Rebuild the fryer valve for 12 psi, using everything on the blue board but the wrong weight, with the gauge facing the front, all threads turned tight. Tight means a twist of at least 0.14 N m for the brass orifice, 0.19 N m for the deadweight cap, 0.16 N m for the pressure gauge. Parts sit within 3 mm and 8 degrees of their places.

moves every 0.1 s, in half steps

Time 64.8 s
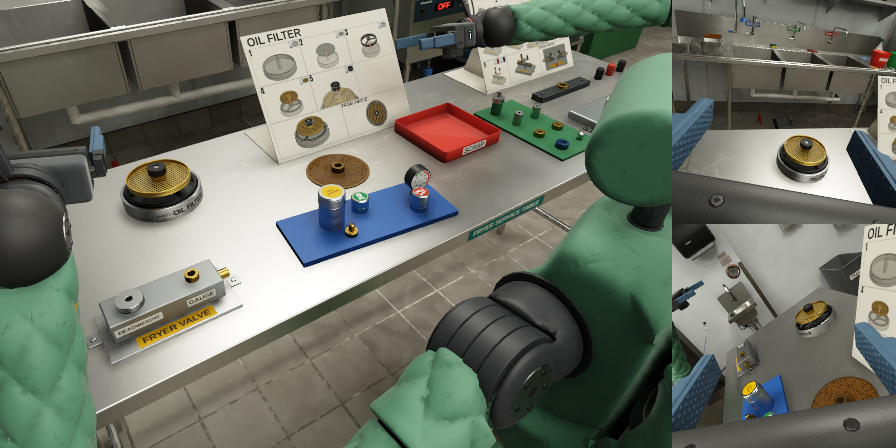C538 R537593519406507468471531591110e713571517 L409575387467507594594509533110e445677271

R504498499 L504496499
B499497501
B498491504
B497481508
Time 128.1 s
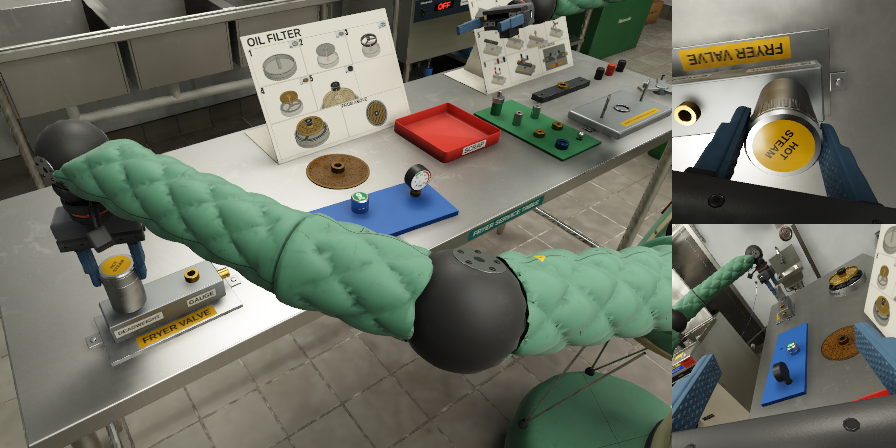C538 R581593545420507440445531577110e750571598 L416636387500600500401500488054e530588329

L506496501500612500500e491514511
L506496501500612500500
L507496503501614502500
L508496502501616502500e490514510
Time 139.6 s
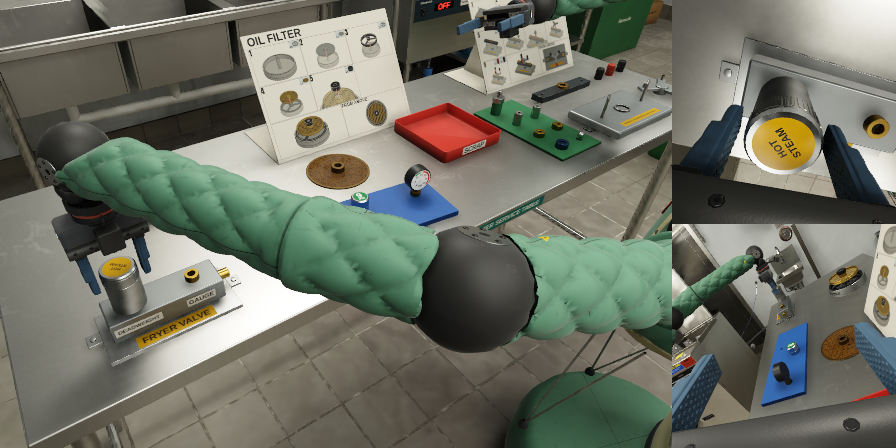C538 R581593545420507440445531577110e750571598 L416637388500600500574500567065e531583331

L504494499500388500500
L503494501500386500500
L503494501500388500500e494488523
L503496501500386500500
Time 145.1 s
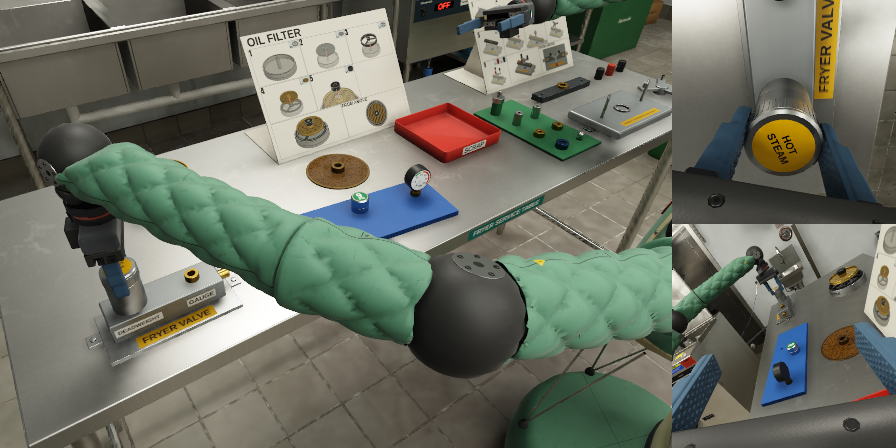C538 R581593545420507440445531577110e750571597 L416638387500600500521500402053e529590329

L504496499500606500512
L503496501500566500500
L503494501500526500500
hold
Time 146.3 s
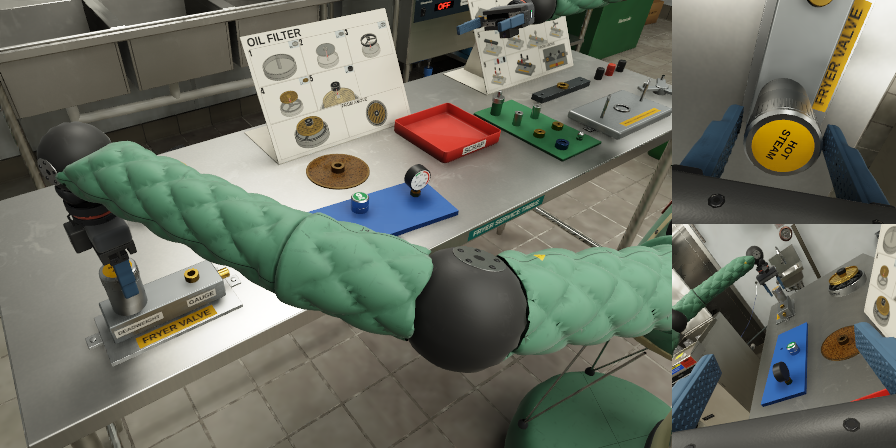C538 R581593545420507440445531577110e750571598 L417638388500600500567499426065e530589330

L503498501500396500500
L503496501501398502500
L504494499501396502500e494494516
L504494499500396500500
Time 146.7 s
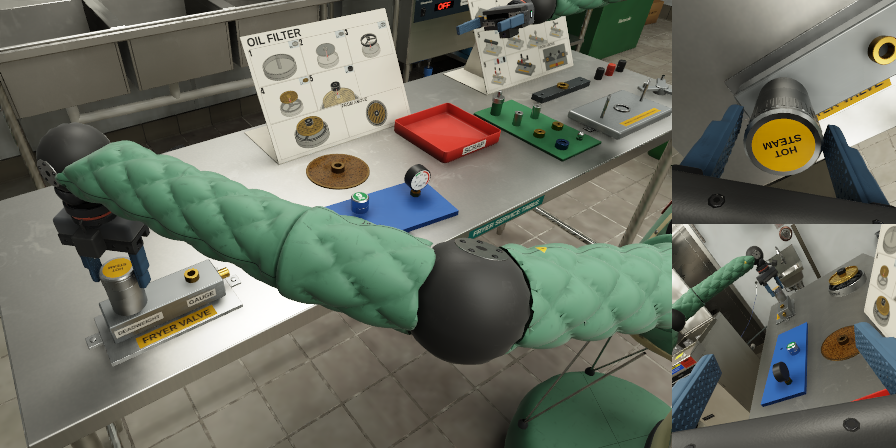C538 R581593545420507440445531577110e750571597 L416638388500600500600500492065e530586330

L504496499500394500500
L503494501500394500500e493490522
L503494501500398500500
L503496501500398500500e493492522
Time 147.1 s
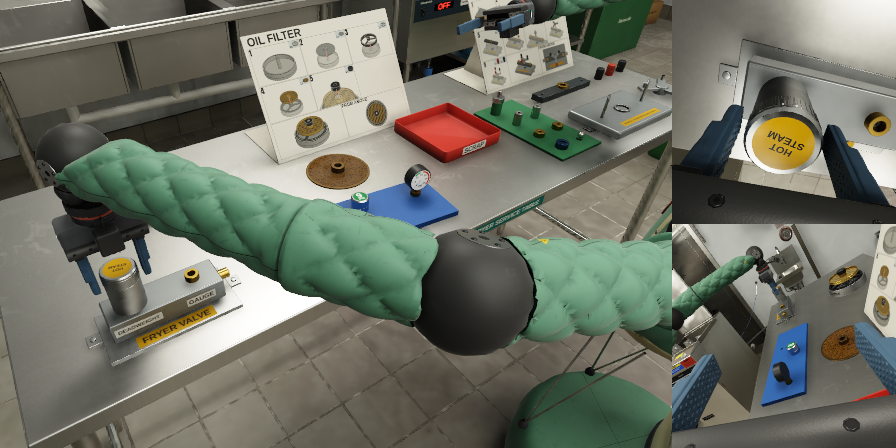C538 R581593545420507440445531577110e750571597 L416638388500600501577499563065e531584331

L504496499498398501500
L504496499498398501500
L504494499500402500500e493492522
L503494501500438500500
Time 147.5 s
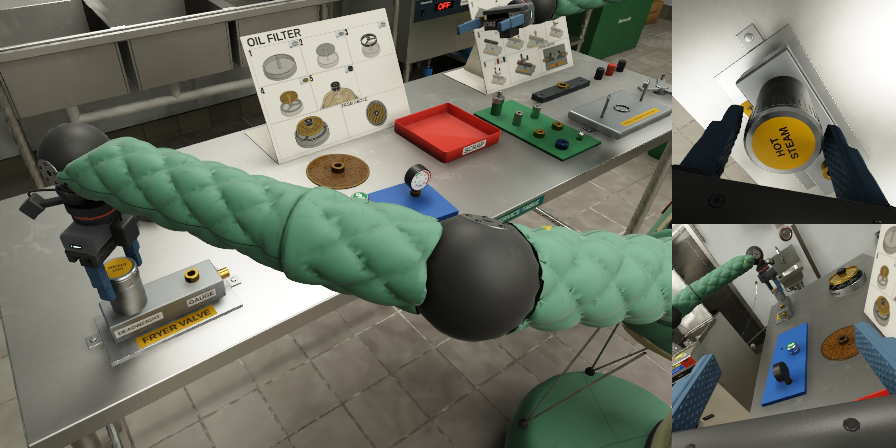C538 R581593545420507440445531577110e750571598 L417638388500600500515500599065e532581332

hold
hold
L504496499500500500460
L504494499500500500460
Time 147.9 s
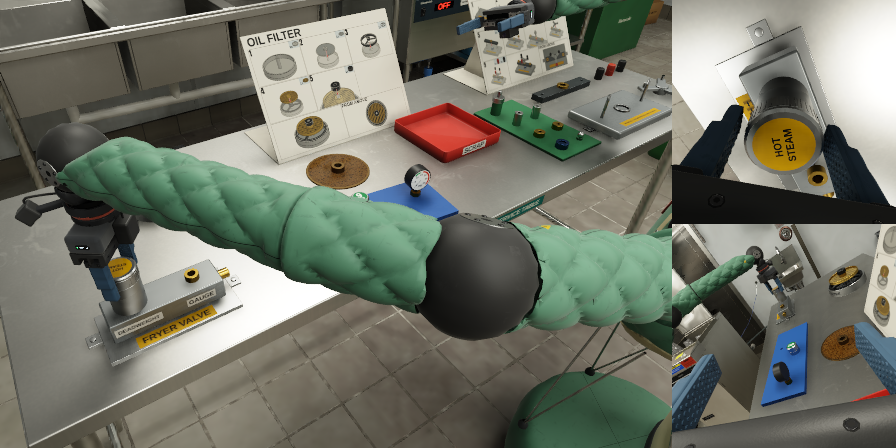C538 R581593545420507440445531577110e750571598 L416638387500600500505500600065e531581333

L504494499500500500460
L503494501500500500490
L503494501500508500490
L503494501500542500490
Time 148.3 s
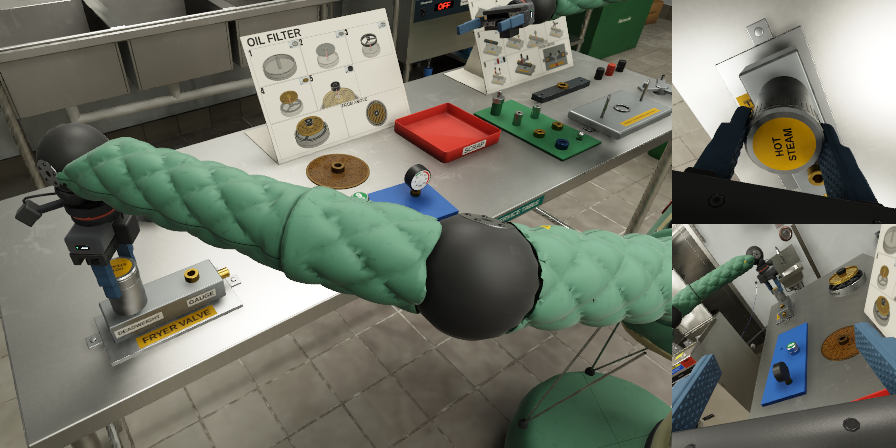C538 R581593545420507440445531577110e750571598 L416638387500600500507500600054e531581333

L503494501500578500500
L503494501500598500500e488522508
L503494501500604500500
L504494499500602500500
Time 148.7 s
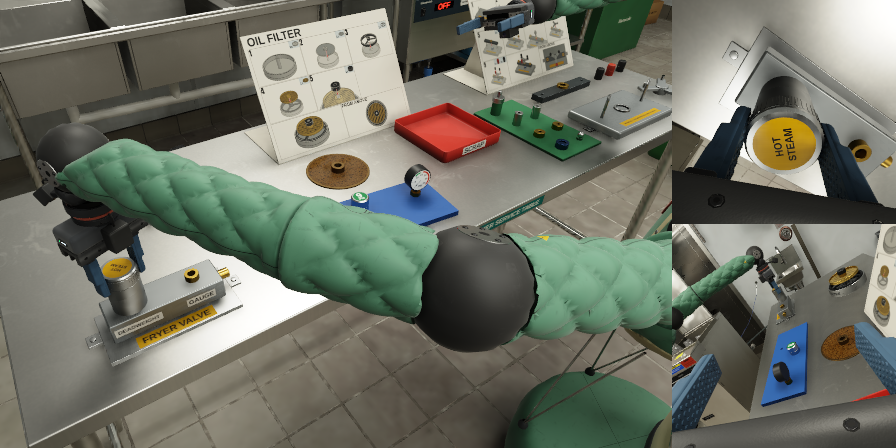C538 R581593545420507440445531577110e750570598 L416638387500600500565500576054e531584331

L504494502500600500500
L504494502500602500500
L504494502500604500500e488520511
L506494501500604500500
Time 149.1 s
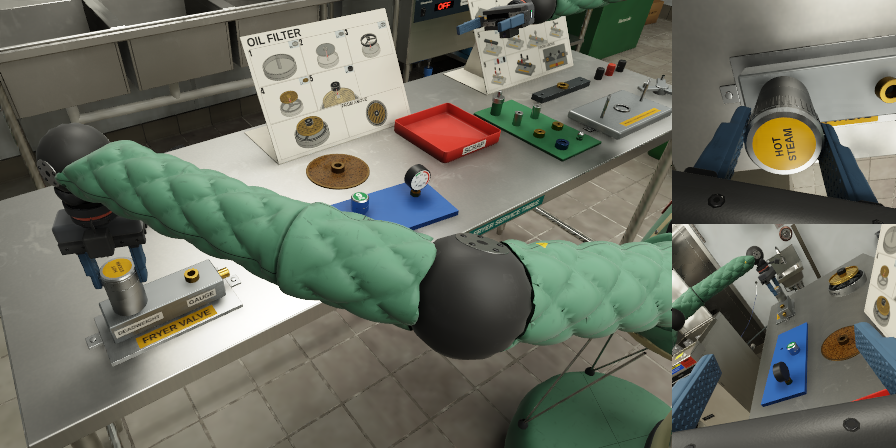C538 R581593545420507440445531577110e750571598 L416638387500600500599500512054e530586330

L506494501500604500500
L506494501500602500500
L506494501500604500500e486520512
L506494501500604500500
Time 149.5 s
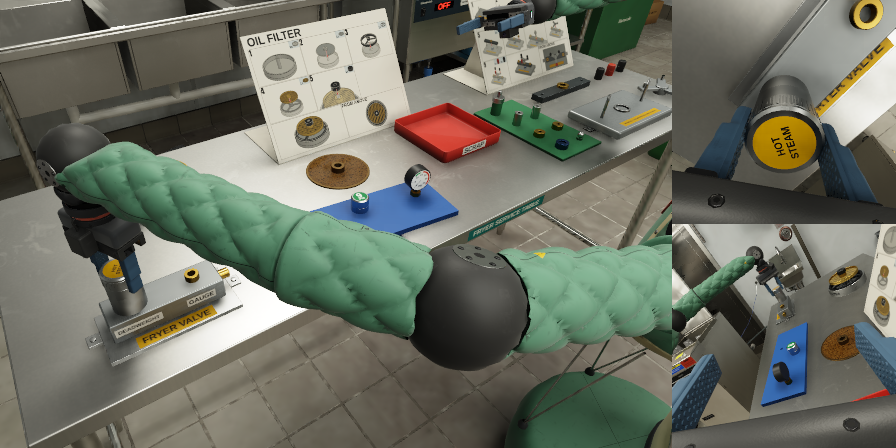C538 R581593545420507440445531577110e750571598 L416638387500600499582500443053e530588330

L507496503502600499500
L507496503502570499500
hold
hold
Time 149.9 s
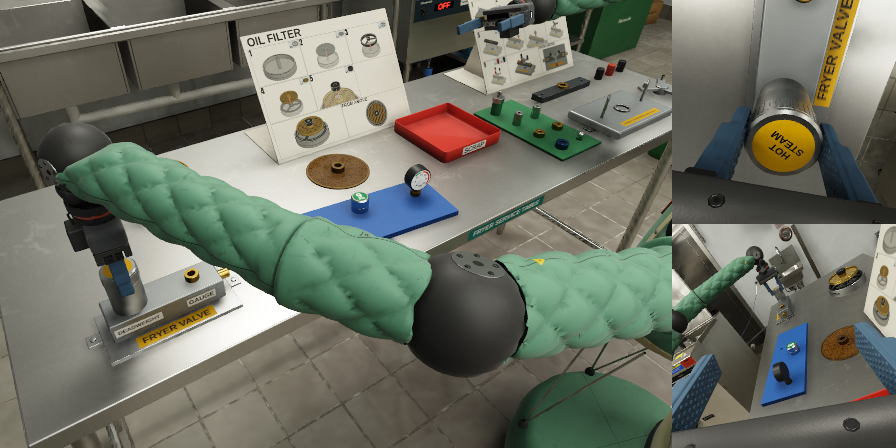C538 R582593545420507440445531577110e750571598 L416638388500600500549500413053e529590329

L503496501500506500500
L503496501500506500516
hold
hold
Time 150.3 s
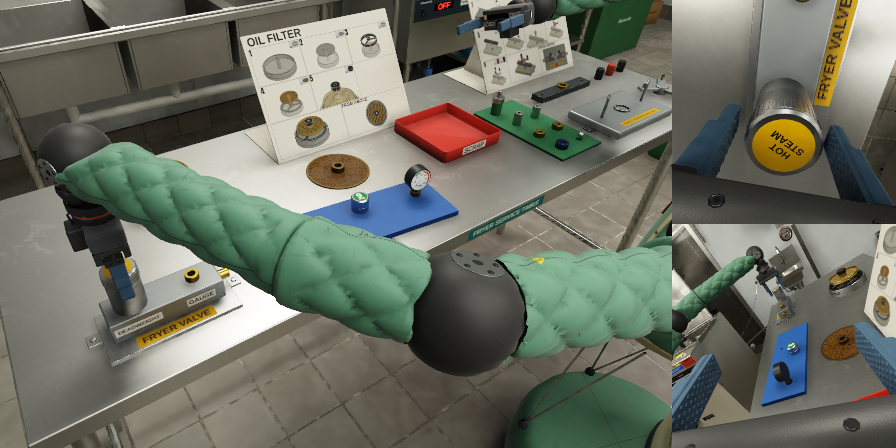C538 R581593545420507440445531577110e750571598 L416638388500600500548500413069e529590329

hold
L504492499
L504478499
L504462499
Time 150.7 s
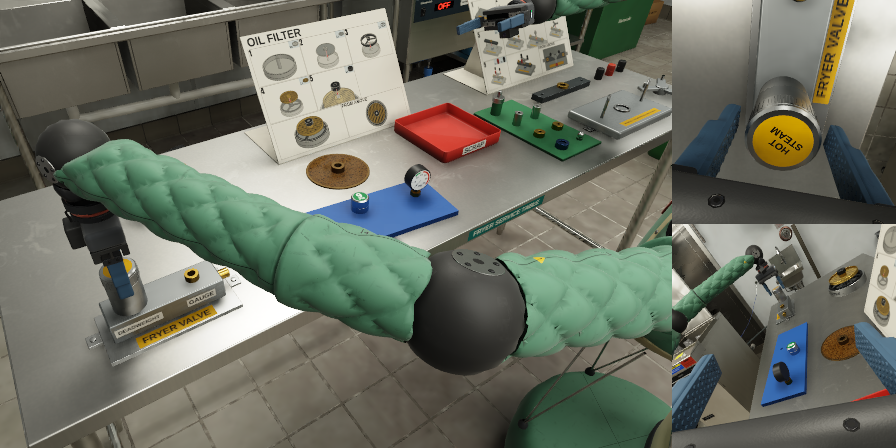C538 R581593545420507440445531577110e750571597 L416636387500600500547500412069e529589329

L507438503499496503500
L511426505501488504500
L524430517502480513500e508484494
L539450529502476520500e520492469
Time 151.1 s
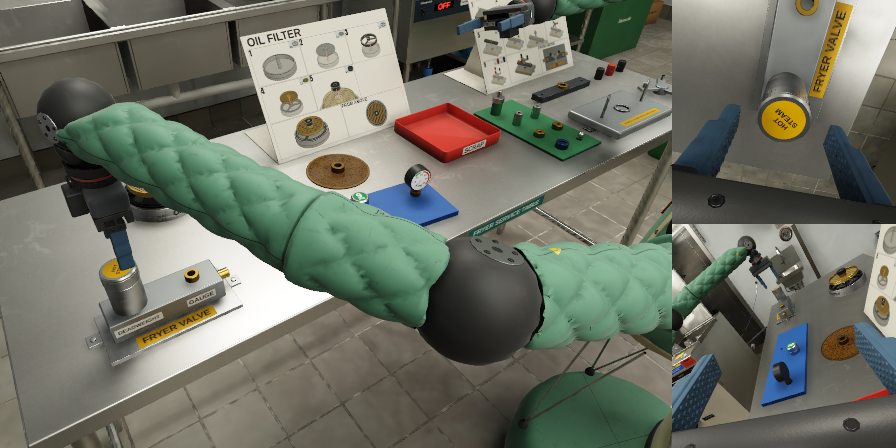C538 R581593545420507440445531577110e750571598 L418624389496600500554502416069e532584329

L559472540504474527500e526498450
L571488550506476530500e529504444
L577498556507480532500e526514446
L578498560509482530500e523516455
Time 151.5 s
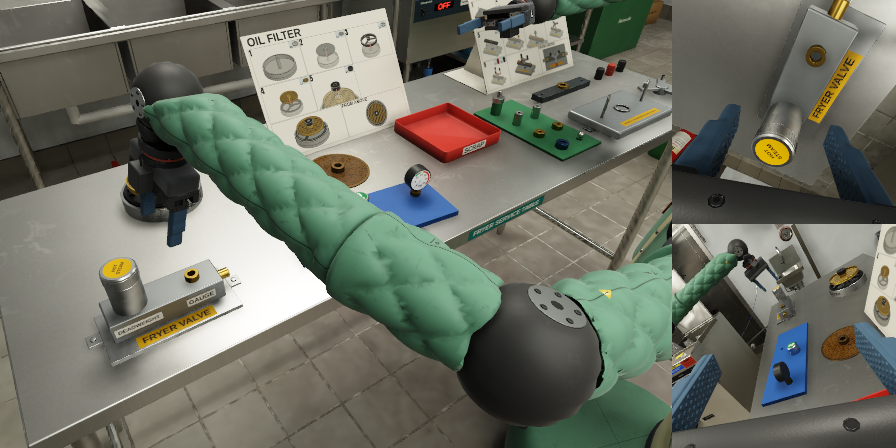C538 R582593545420507440445531577110e750570598 L432621399475597501565518426069e539586315

L579498562512482531500e519518460
L580498559513482530500e516518467
L579498558515482529500e513516474
L579500558518482526500e509514482
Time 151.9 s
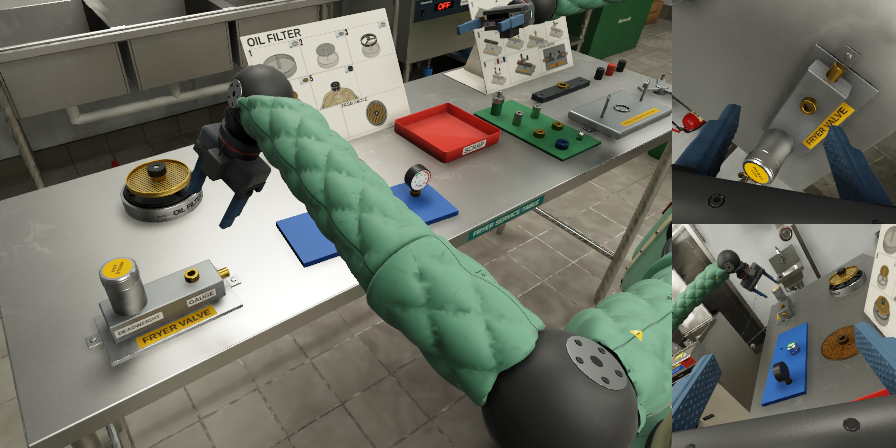C538 R581593545420507440445531577110e749571598 L450621413451587505568542440069e544590306

L580498559523482526500e505510487
L579498558525480522500e502510492
L581498558526478513500
L581500558528478505500
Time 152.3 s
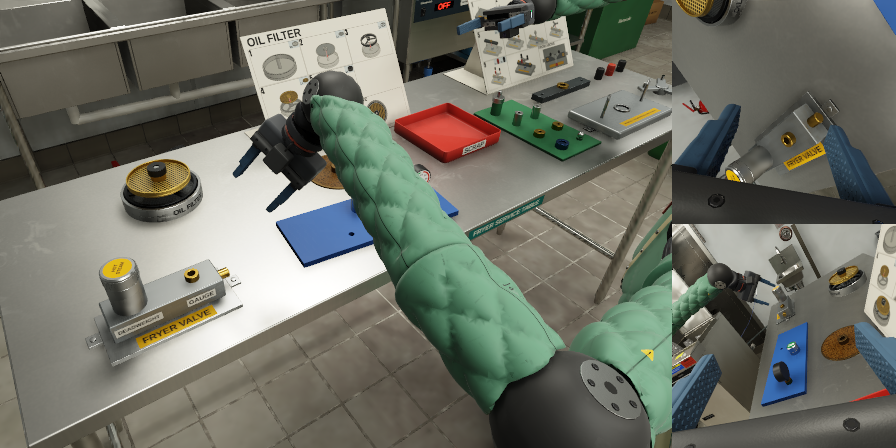C538 R581593545420507440445531577110e749571598 L466622425439578511569560460069e545593302

L579498558529480497500
L580500556530478491500
L581502554528478488500e489482522
L581502554527480486500e488482525
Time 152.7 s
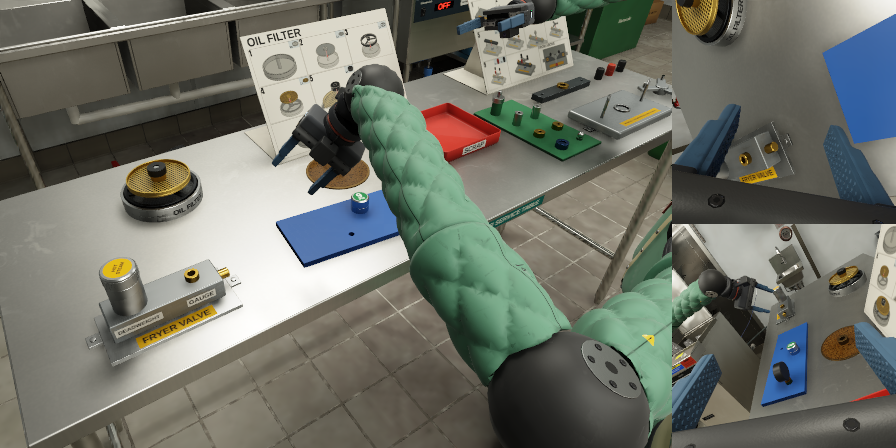C538 R582593545420507440445531577110e749570598 L482622437441579518577561484069e545590304

L585504556525480480500e487474533
L584504554519480475500e487462541
L589504555513480469500e485452552
L589504555509482467500e485448559
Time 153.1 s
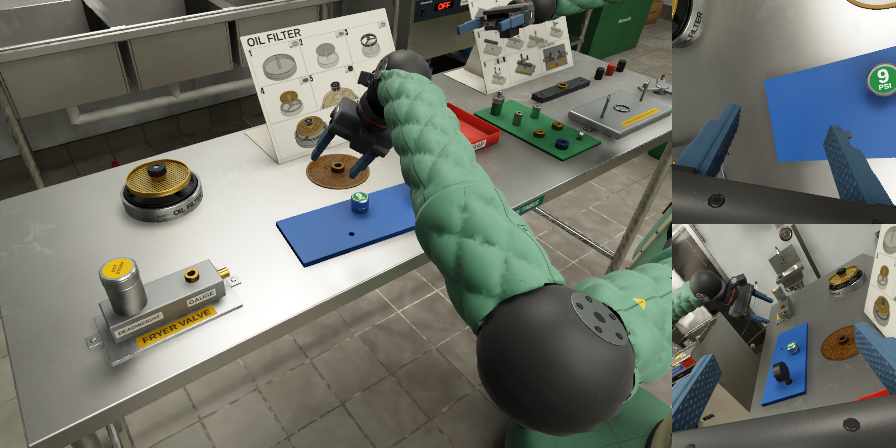C538 R581593545420507440445531577110e749570598 L500624449453586520588547504069e543583311

L591504554504482468500e485446563
L592504553501482466500e484446569
L592504553498482465500e485446576
L591504554496482466500e486446582
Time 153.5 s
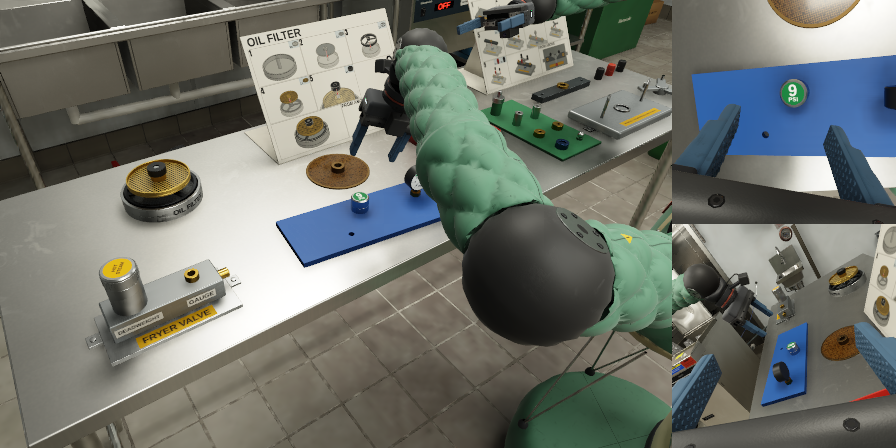C538 R582593545420507440445531577110e749570598 L519625460473595516595524517069e541572324

L592504553493482468500e487448587
L591504551490480468500e488452591
L587508549488478472500e489456593
L574518541487476475500e489466586
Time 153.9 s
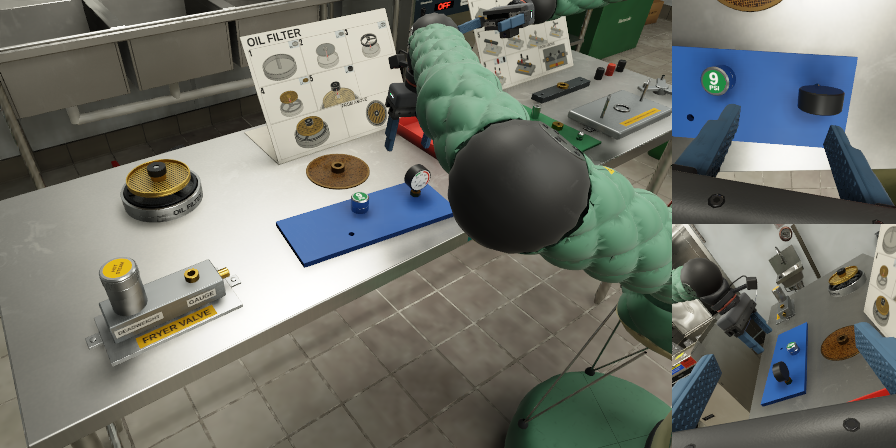C538 R582593545420507440445531577110e749570598 L537628471491599505595507530069e539561340

L558532531491474480500e487480572
L537544518493474486500e487492555
L516542506495484493500e488504535
L507534500498492497500
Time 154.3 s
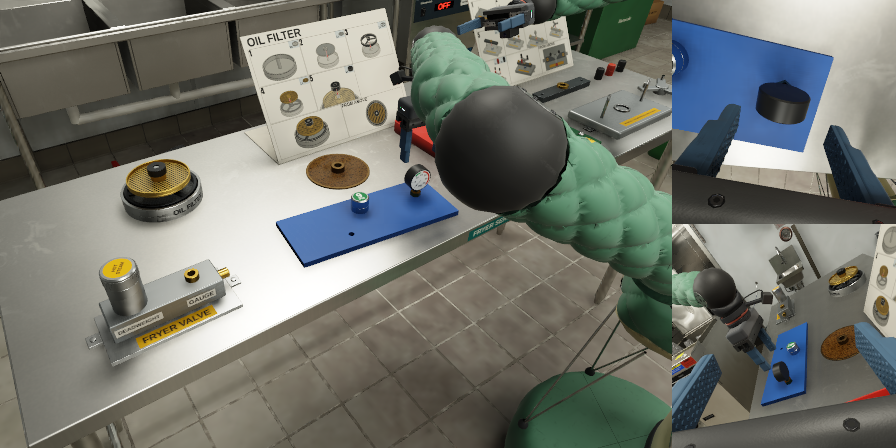C538 R582593546420507440445531577110e749571597 L543636475500600500590500544069e537558351

L502516496
L502504496
L501498497
hold
hold
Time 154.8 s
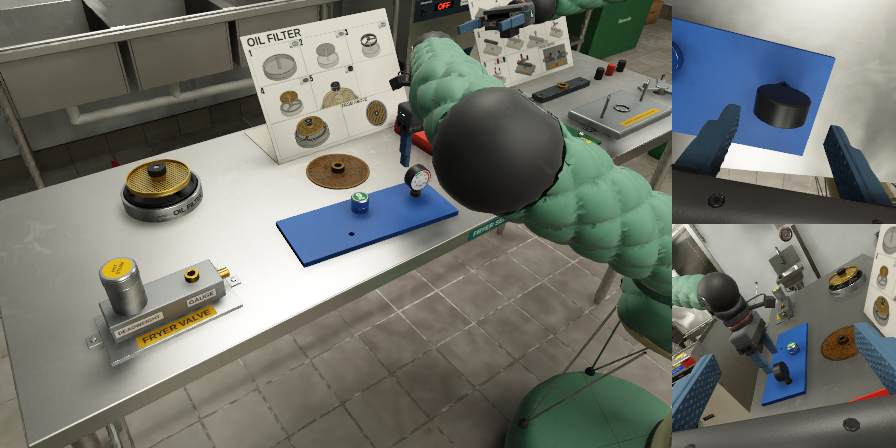C538 R582593546420507440445531577110e750571597 L544638475500600500589500545069e537559351

hold
L499498496
hold
L499498496
hold
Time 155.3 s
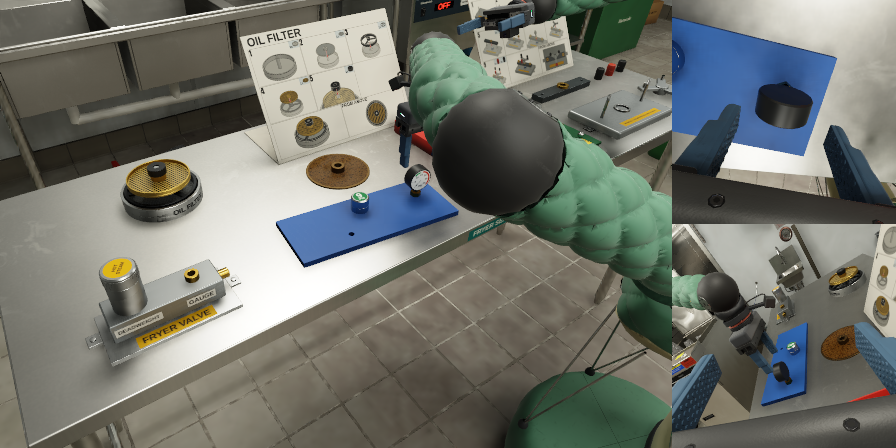C538 R582593545420507440445531577110e750571597 L543638475500600500589500545069e537559351

hold
hold
L499512498
L499526498
L501542497
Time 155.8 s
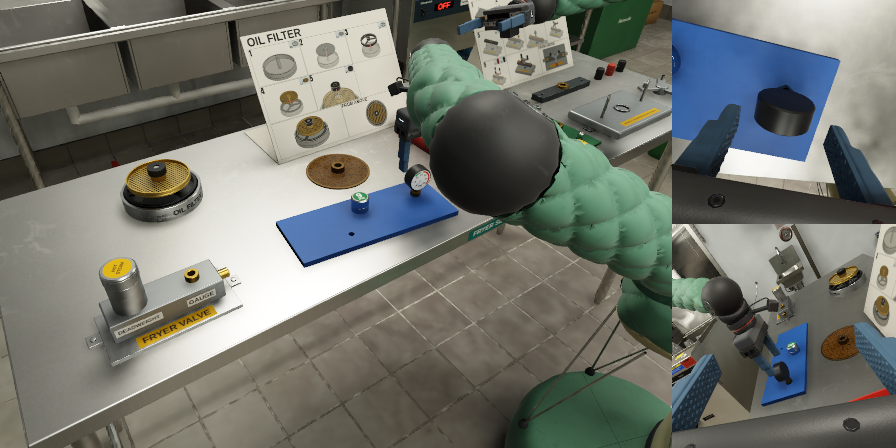C538 R582593546420507440445531577110e749571597 L543642475500600500589500545069e536560351

L501548497e481520515
L501544497e480522516
L502530499
L502514499
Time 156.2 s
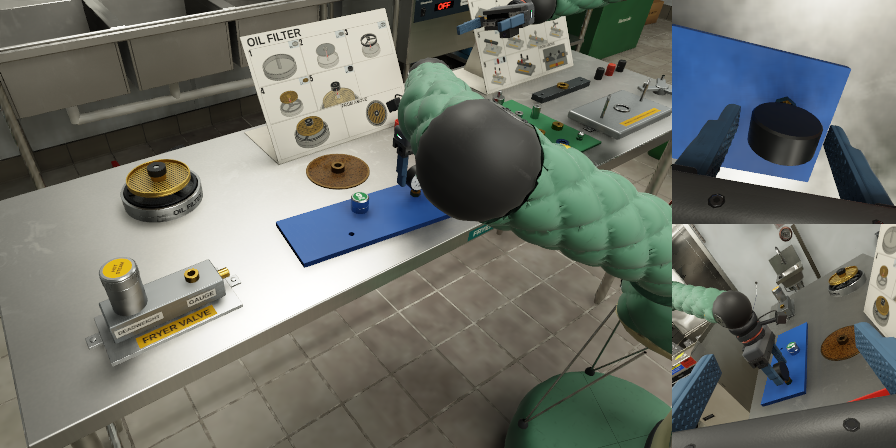C538 R582593545420507440445531577110e749570598 L543651475500600500589500545069e534563353

hold
hold
L501496497502500499460
L501498497502500499460
L501498497500500500460
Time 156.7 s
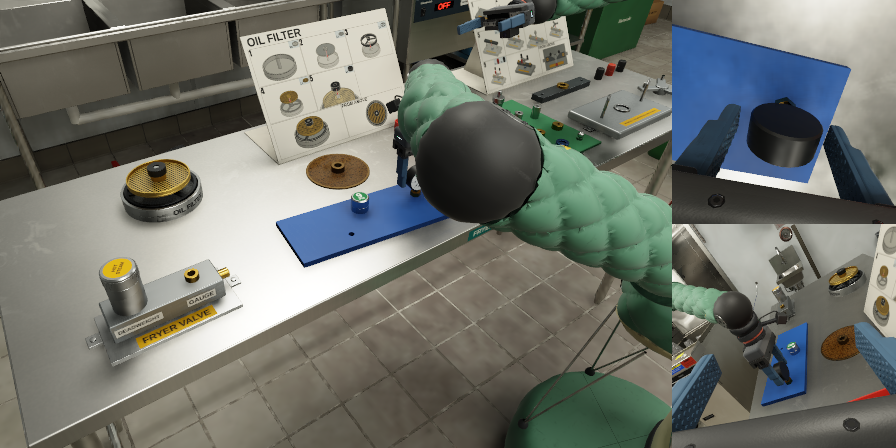C538 R582593545420507440445531577110e749570598 L543651475501600500589499545061e533563353

L501498497500500500460
L501498497501500502490
L501498497501500502490
L501492497500500500490
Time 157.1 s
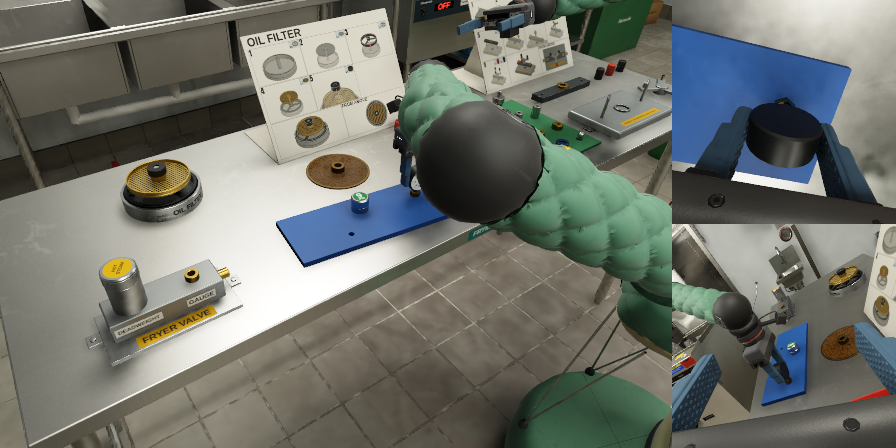C538 R582593545420507440445531577110e749570598 L543651475500600500589500545053e534563353

L501482497
L502468499
L502456499
L501456497
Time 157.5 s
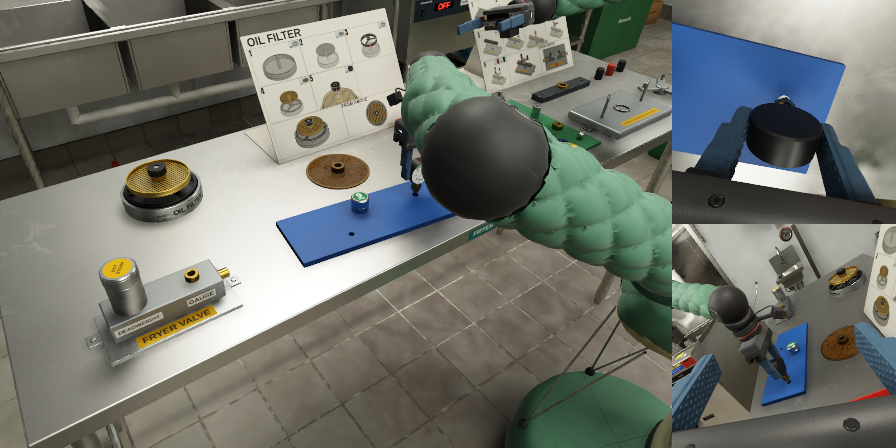C538 R582593545420507440445531577110e750570598 L543645475500600500589500545053e535561352

L501464497
L501478497
hold
hold
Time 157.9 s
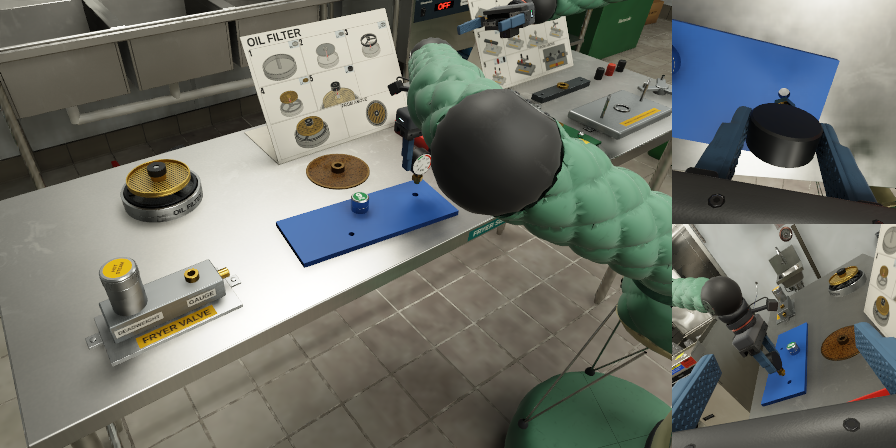C538 R582593545420507440445531577110e749570598 L543641475500600500589500545053e536559351

hold
hold
L502480496e496504505
L499460496e501498502
L492436491500498500500e508492494
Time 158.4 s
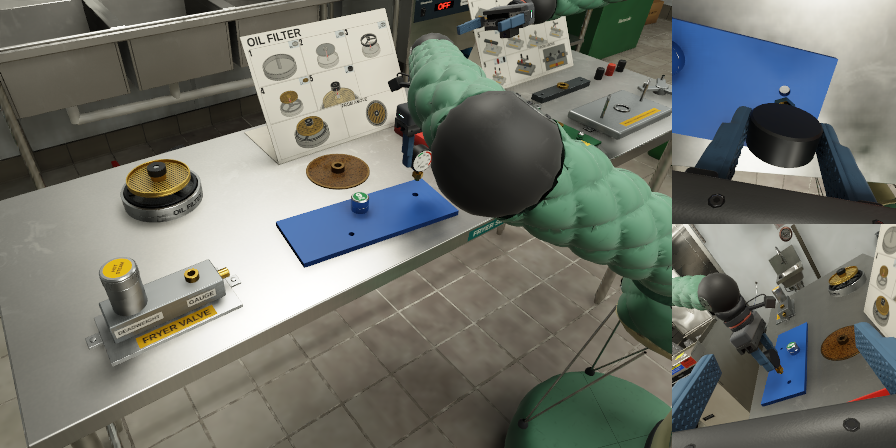C538 R582593545420507440445531577110e750570598 L543637475500600500589500545053e537559350

L481420484e511490485
L457426466500496500500e508502470
L433440452e503516459
L415466440500496500500e499530452
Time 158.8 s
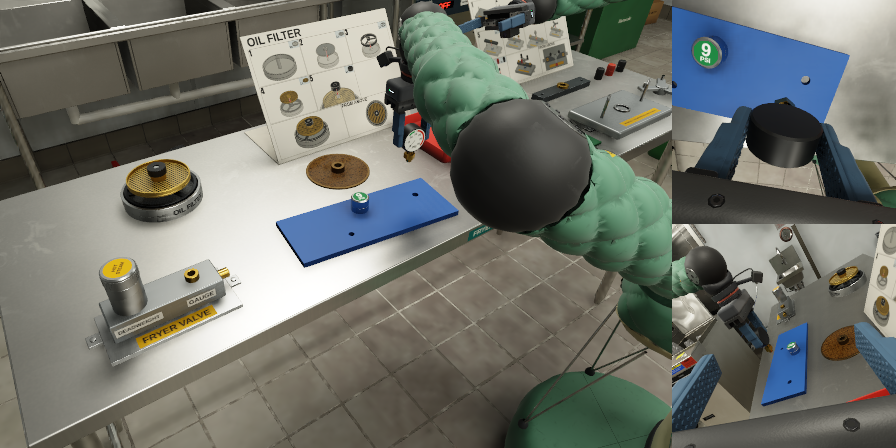C538 R582593546420507440445531577110e749570598 L534623469500600500588499547053e540559342

L410486436e495536455
L407494433e494538456
L409496434498498501500e493538458
L410496436498496501500e493536468
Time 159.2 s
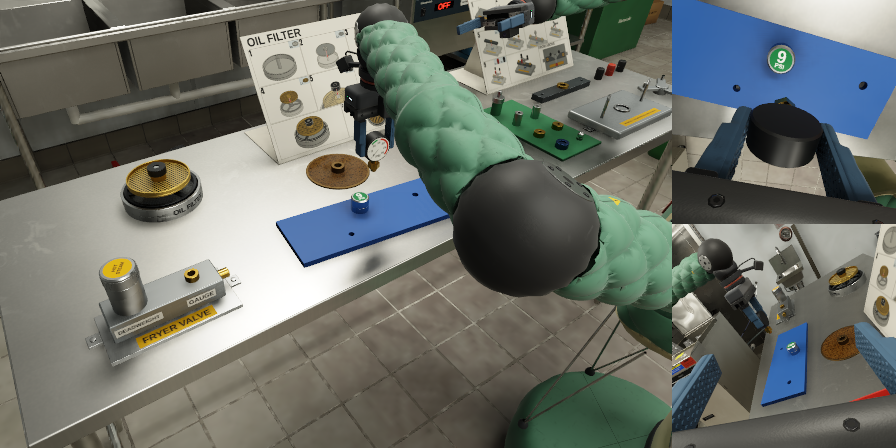C538 R582593545420507440445531577110e749570598 L517621457501600500588499548053e539567331

L411496435
L407496433501496502500
L409496434
L410496436498498501500e493528486
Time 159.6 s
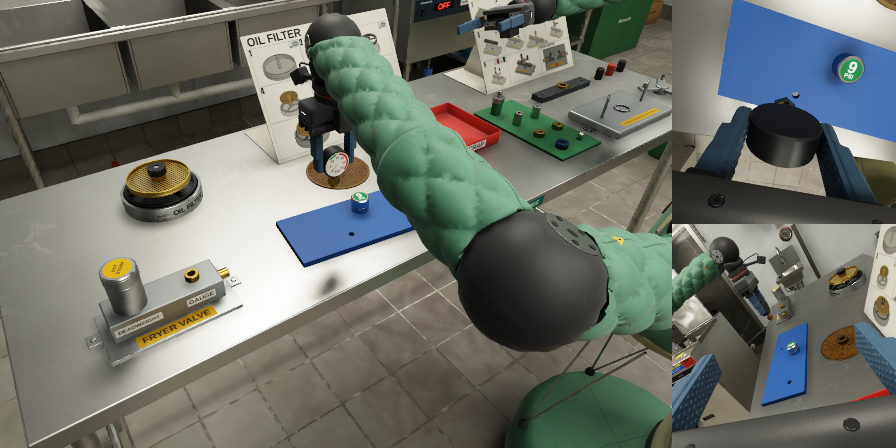C538 R582593545420507440445531577110e749570598 L496621442501600501586499550053e540574323

L410496436498498501500e492526491
L409496439e492520496
L411494438499496503500e492516498
L410494436e491514501
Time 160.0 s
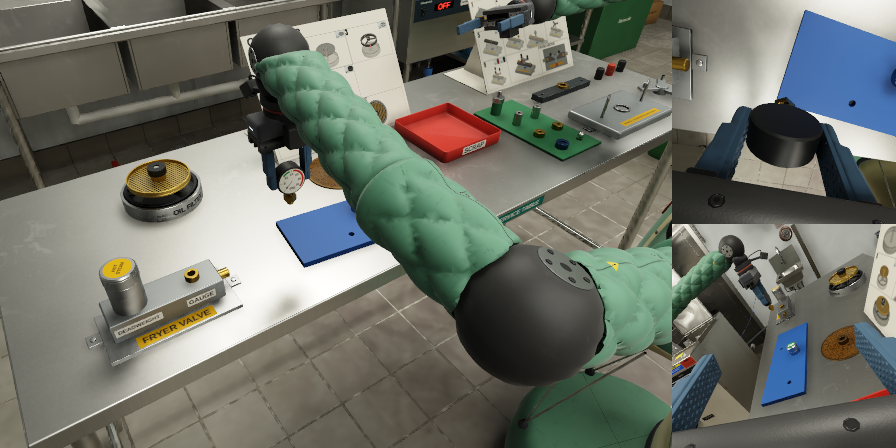C538 R581593545420507440445531577110e749570598 L476621428501600500585499552053e539580319

L410496436498498501500e490512507
L411496438500498500500e489506515
L411496438e487508516
L411494438499498503500e486504522
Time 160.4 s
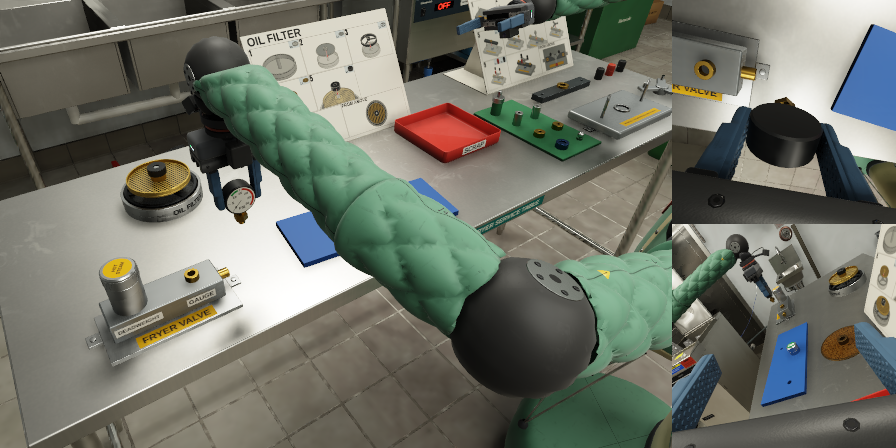C538 R581593545420507440445531577110e749570598 L456621414501600501585499553053e538582319

L415496440499496503500e482502527
L425506447e482504527
L439522457498498501500e481508525
L464530476
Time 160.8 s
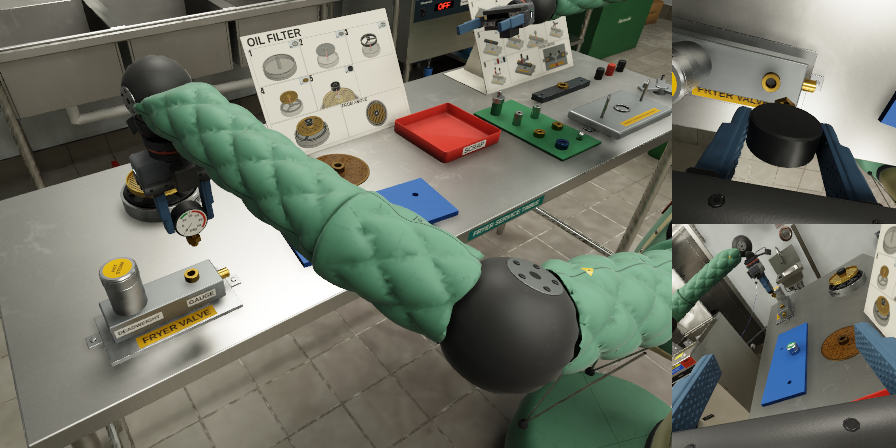C538 R581593545420507440445531577110e750571598 L440623403501600501583499555053e536584321

L487528492
L499516498
hold
hold
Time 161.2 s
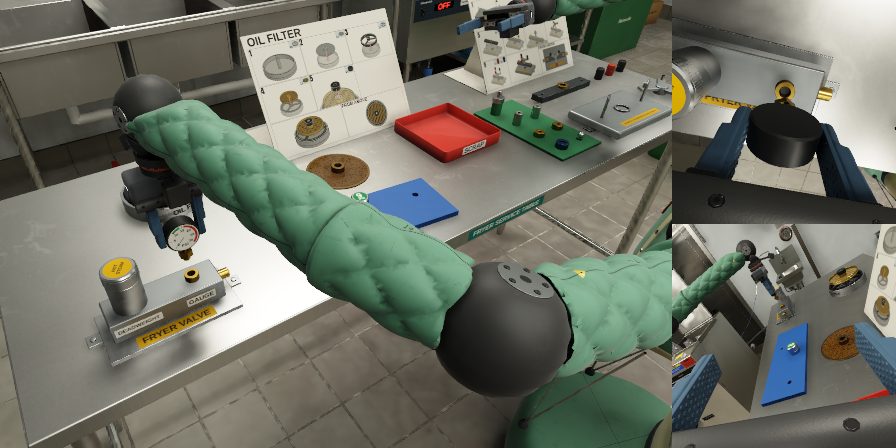C538 R582593545420507440445531577110e750571598 L438628401500600500583500555053e535585321

hold
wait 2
L504494502
L507494503
L507494503
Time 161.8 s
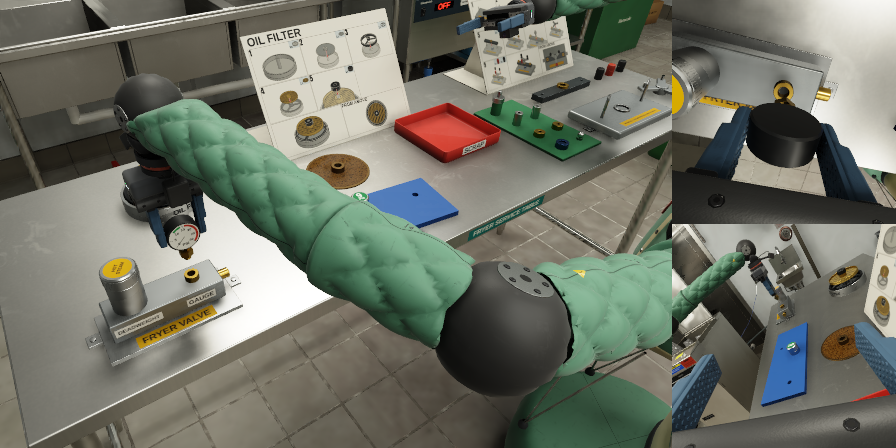C538 R581593545420507440445531577110e750570598 L438628402500600500583500555053e535585321

hold
hold
L503512501
L503526501
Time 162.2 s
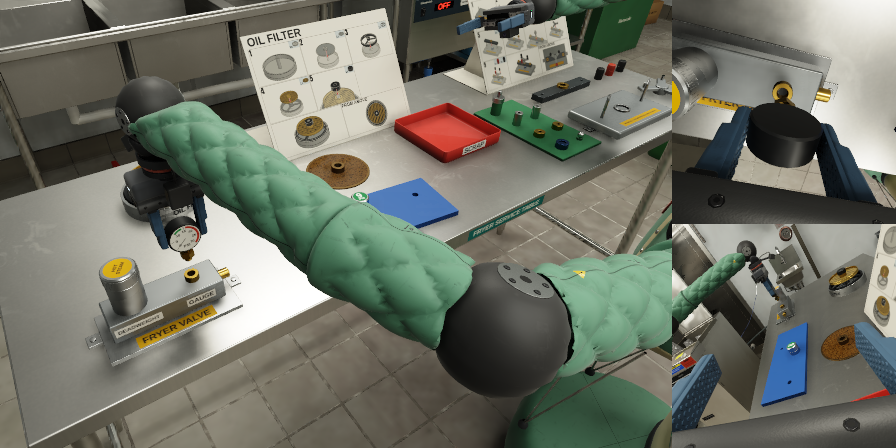C538 R581593545420507440445531577110e750570598 L438630402500600500583500555053e535585321

L504530499
L504524499
L504518499
L503514501
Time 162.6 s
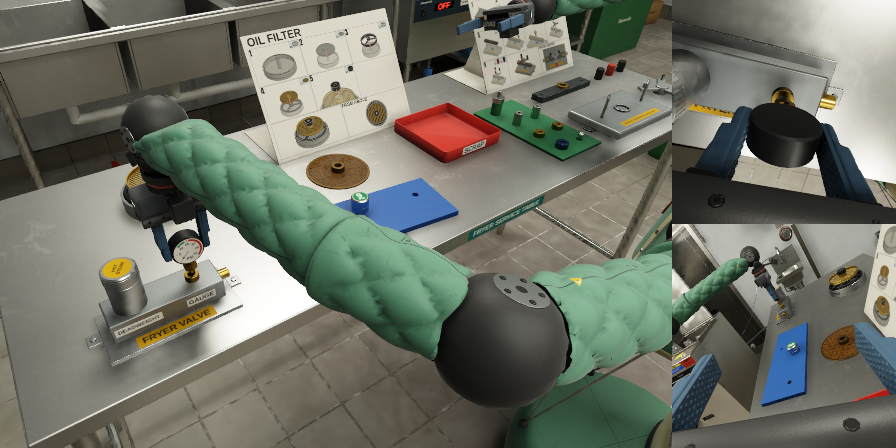C538 R581593545420507440445531577110e750570598 L438636402501600500583500555053e535587320

L503510501
L503510501
hold
hold
